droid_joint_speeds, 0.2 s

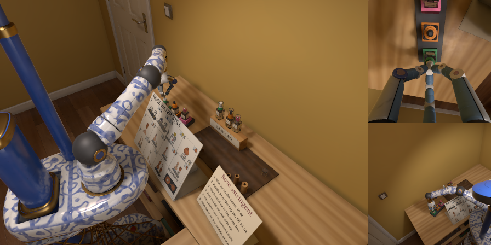R joints -34 69 53 54 -51 76 -107, 418 506 139, 1 0 -100, -100 -6 -1, 9, tips 0 -13 146, 11 6 146, -10 6 146. Torso joints 571. Base. Camera 217 -645 978, 19 71 -68, 96 -29 -4

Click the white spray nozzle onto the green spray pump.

[0.00, 0.03, -0.03, 0.04, -0.01, -0.07, 0.03, 1.00, 0.000, 0.000, 0.000, 0.000, 0.000, 0.000, 0.000, 0.000, 0.000, 0.000, 0.000, 0.000, 0.00]
